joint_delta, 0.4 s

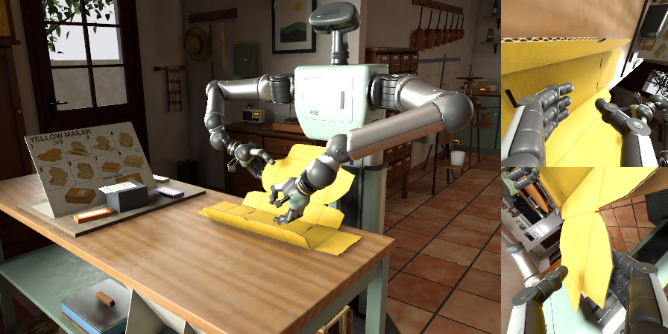R joints 79 88 -107 133 -33 40 -112, 278 -149 128, -20 90 -38, -43 -43 -79, 50, tips 0 -35 145, 23 33 146, 0 33 147, -23 33 147. L joints 87 46 -106 100 -37 32 -122, 494 50 79, -17 -75 -63, 0 -64 77, 36, tips 0 25 145, 23 -26 147, 0 -28 147, -23 -31 148. Torso joints 724. Base. Camera 1420 765 510, -72 -64 -25, -66 75 -3

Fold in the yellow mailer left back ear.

R464501485408538484601499t500500500i500500500m500500500r500500500 L512497534502436462787496t500500500i500502500m500504499r500507499 T501 B500500500
